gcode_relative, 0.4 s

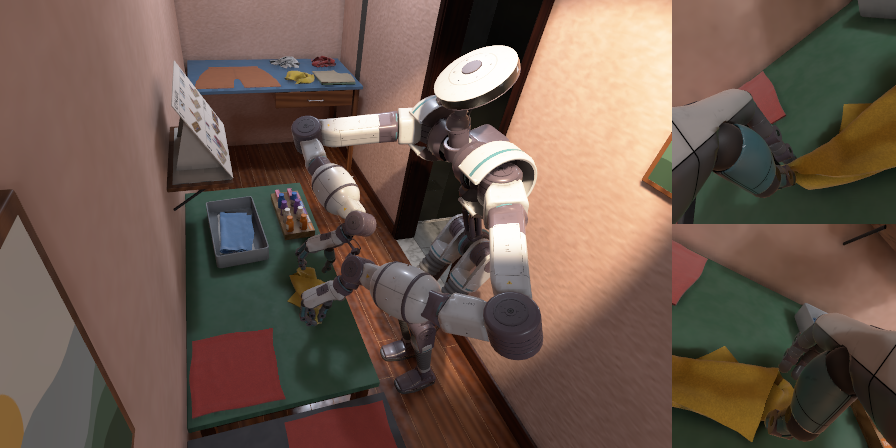R 566 34 83, 12 -6 -99, 92 -38 13, 56, tips 22 20 153, 30 96 154, 6 96 154. L 614 237 57, 1 0 -100, -100 9 -1, 0, tips 21 -44 154, 32 -63 155, 6 -64 154. Base. Camera 861 1038 1110, -27 -74 -62, -96 29 7

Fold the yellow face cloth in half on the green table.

T1 G91 G1 X5.1 Y-13.8 Z15.9 A2.6 B4.9 C1.3 S55.4
